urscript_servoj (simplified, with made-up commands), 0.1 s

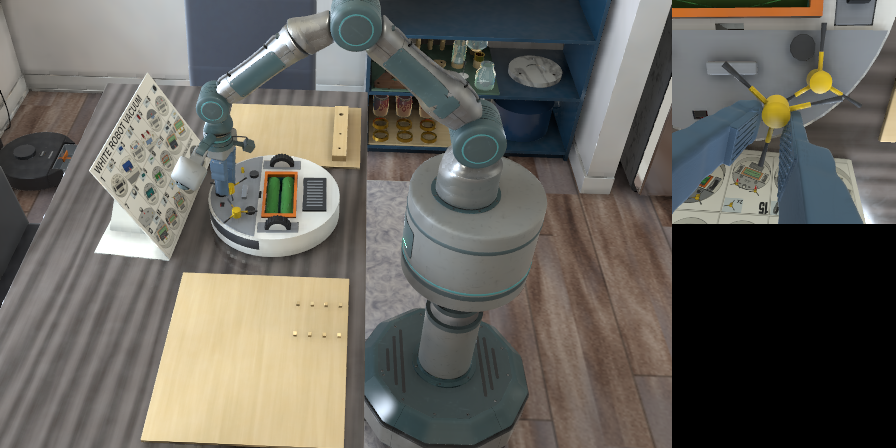R joints -1 41 90 2 50 15, 618 14 884, 0 3 -100, 27 96 3, 20. Torso joints 129. Base. Camera 338 1475 2103, 0 -74 -67, -100 -2 2
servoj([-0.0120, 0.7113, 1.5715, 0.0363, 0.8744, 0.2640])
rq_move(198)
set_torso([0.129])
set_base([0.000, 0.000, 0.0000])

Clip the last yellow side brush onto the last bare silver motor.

servoj([0.1012, 0.7003, 1.5839, 0.0263, 0.8711, 0.5118])
rq_move(255)
set_base([0.000, 0.000, -0.0001])
